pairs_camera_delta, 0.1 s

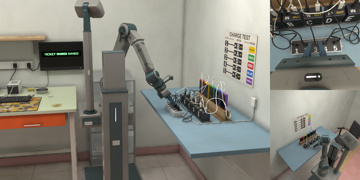R 241 82 2097, 60 74 31, 18 25 -95, 24. Base. Camera 670, 0 -97 -25

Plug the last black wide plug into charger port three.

position x=-9 y=-12 z=-5 | base forward=+0 left=+0 turn_left=+0.0
